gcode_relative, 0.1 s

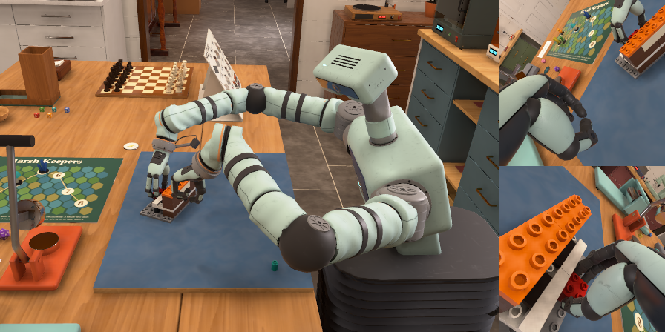R 694 -94 50, 1 0 -100, 41 91 0, 26, tips 13 19 104, 21 58 105, 5 58 105. L 588 131 168, 0 0 -100, -94 35 0, 0, tips 15 -31 90, 16 -48 92, 5 -36 62. Base. Camera 485 1020 775, -3 -87 -50, -100 2 3

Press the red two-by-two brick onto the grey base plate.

T1 G91 G1 X0.2 Y0.1 Z-0.6 A-0.2 B-0.2 C0.0 S11.4
